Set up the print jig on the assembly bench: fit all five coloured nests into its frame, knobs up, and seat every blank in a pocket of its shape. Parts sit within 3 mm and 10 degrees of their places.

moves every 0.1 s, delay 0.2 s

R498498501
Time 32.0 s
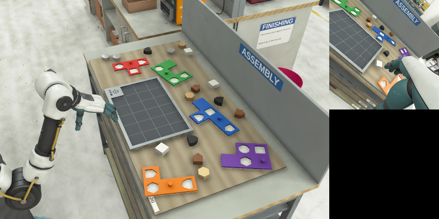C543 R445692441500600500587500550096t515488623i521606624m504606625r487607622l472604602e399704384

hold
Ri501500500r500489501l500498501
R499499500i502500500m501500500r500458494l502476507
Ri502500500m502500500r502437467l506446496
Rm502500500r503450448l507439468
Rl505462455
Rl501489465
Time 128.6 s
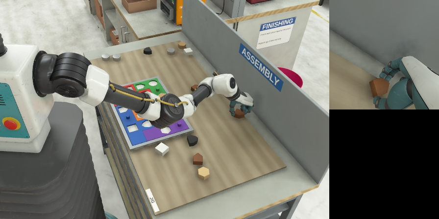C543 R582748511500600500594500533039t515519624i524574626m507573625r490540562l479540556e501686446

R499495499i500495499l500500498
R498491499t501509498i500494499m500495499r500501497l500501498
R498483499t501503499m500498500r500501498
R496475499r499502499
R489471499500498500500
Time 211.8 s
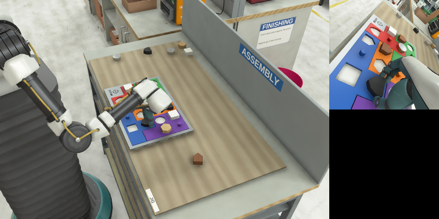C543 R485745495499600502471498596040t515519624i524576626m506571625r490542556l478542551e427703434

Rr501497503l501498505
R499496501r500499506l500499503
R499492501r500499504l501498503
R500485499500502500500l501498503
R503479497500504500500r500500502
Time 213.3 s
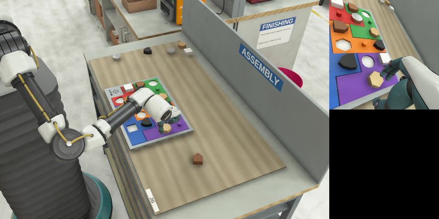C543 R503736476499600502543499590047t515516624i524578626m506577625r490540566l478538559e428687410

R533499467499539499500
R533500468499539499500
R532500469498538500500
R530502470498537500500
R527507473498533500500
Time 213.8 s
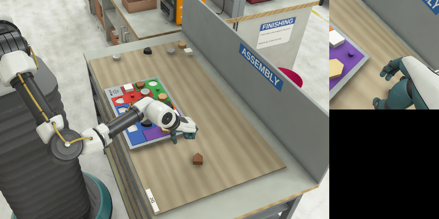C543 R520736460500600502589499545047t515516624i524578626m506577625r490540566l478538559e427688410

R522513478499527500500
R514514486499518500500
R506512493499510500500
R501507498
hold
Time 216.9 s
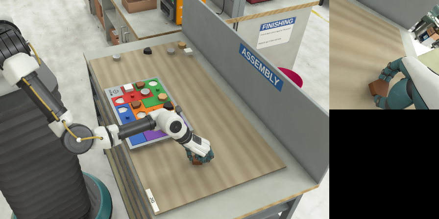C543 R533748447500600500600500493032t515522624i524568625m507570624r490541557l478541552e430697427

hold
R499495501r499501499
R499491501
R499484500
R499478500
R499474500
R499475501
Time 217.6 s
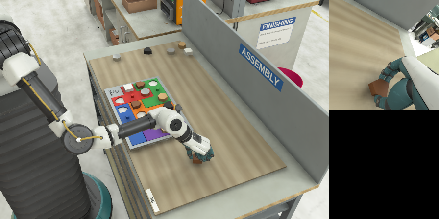C543 R533746447500600500600500493032t515522624i524568625m507570624r490542556l478542551e431697426

R499480501
R499486501t503514497r500501500
hold
R499496500
hold
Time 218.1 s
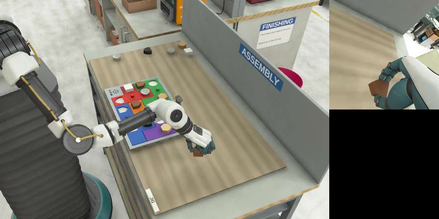C543 R533736447500600500600500493032t515522624i524568625m507570624r490543556l478542551e432693422

hold
B500502499
B502509496
B503519491
B505530486
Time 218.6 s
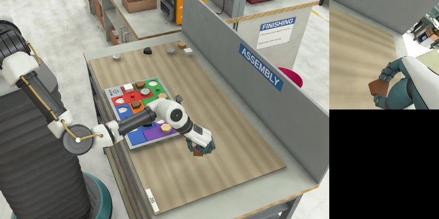C543 R533735447500600500600500493032t516522624i524568625m507569624r490543556l478542551e432693422

B507540482
B509548478
B510555475
B511560472
R501500499 B512565470
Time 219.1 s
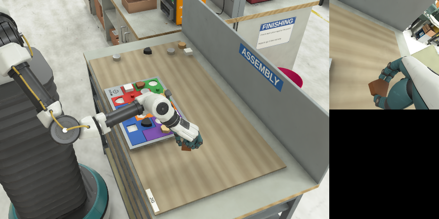C543 R521735454500600500599500486032t516522624i524568625m507569624r490543556l478542551e420693433

B513567469
B513568468
Rt501513497i499491498m499496499 B513567468
B512565470
B512562471
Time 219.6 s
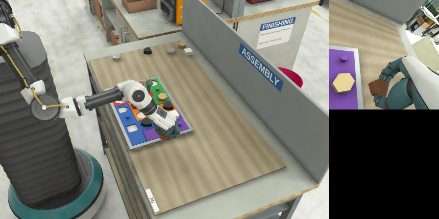C543 R501735468500600500597500475032t516522624i524568625m507569624r490543556l478542551e399693459

B510557474
B509549477
B507541481
B506532485
B504523489
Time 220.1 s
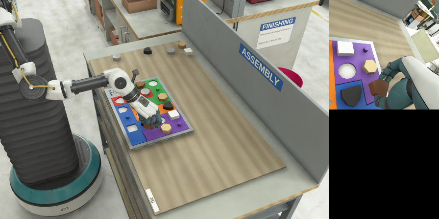C543 R485735482500600500594500466032t516522624i524568625m506570625r490543556l478542551e382693483

B502512494
hold
hold
hold
hold
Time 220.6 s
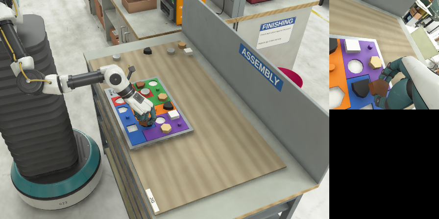C543 R481735486500600500593500463032t516522624i524568625m506570625r490543556l478542551e377693492

hold
hold
hold
hold
hold
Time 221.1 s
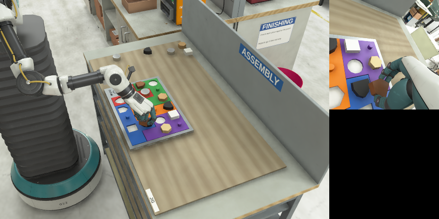C543 R481735486500600500593500463032t516522624i524568625m506570625r490543556l478542551e377693492

Rt500513498m500496499
hold
R497498504500502500500
R494498507500505500500
R487498514500511500500
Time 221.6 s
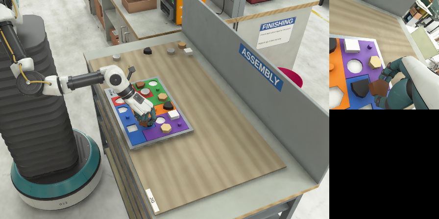C543 R481735486500600500593500463032t514522624i524568625m506570625r490543556l478542551e377693492

R479497523500518499500
R471497532500525499500
R465498539500531499500
R462498543500534499500
R462499543500534499500
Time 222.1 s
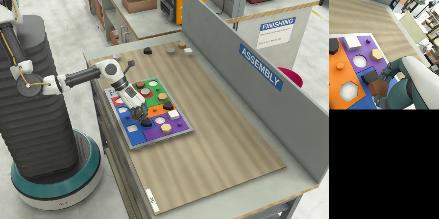C543 R472735496501600501579499439032t514522624i524568625m506570625r490543556l478542551e373699497

R466501539501530500500t503513497
R473505531501524500500
R482511521500517500500
R490516511500510501500
R496516505
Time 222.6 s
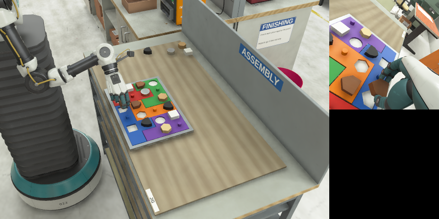C543 R456736514504600500540499408032t515522624i524568625m506570625r490543556l478542551e369712521

R498512502
R499506502500500500500
hold
R499499501
hold
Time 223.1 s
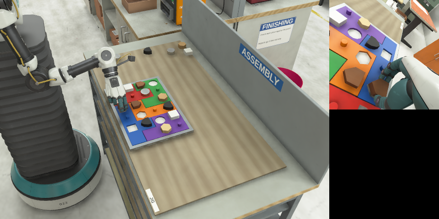C543 R455743516503600500534499406032t515522624i524568625m506570625r490543556l478542551e367714527

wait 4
R499500501
hold
R499502501
R500503501
R500504501
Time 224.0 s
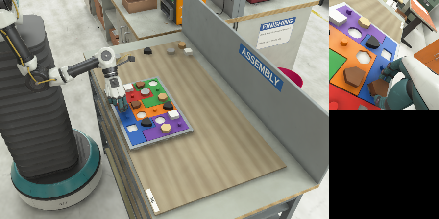C543 R454743516503600500534499406032t515522624i524568625m506570625r490543556l478542551e367714527

R500503502
hold
hold
hold
Rt500507499i499495499m500498500
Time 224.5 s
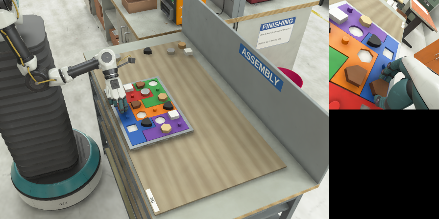C543 R455745516503600500534499406032t515522624i524568625m506570625r490543556l478542551e366714527

Rt499500500i500499500m500499500
Rt500498500i500502500m500502500
Rt500496500i500504500m500504500
hold
Rt500499500i500505500r500499501l500500501
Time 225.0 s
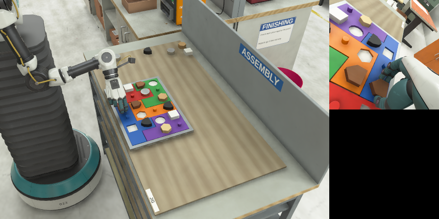C543 R455745516503600500534499406036t515520624i524570626m506571625r490543556l478542551e366714527

Ri500503500m500501500r500498503l501498503
Rr500497504l500499503
R499497501m500501500r500499506l501498505
R499493501r500499505
R500486500r500499503l500500503
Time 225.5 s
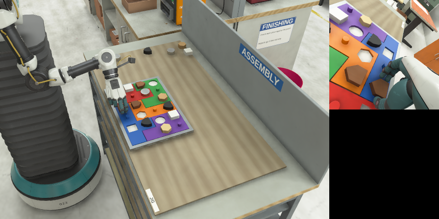C543 R455745516503600500534499406041t515518624i524575626m506574625r490540560l478540554e366714527

R500478500r500500502l500500502
R500477501t500495500i500505500m500505500r500500502
R499481501l501500501
R499488501t500496500l501500501
Rr500500501
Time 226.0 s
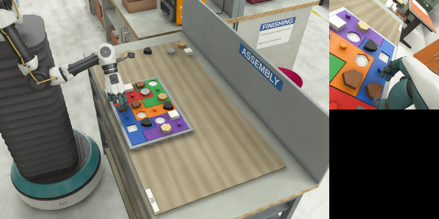C543 R455738516503600500534499406046t515516624i524577626m506577625r490540565l478539559e368714527

hold
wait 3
B500500501
B500502508
B500505521
B500509536
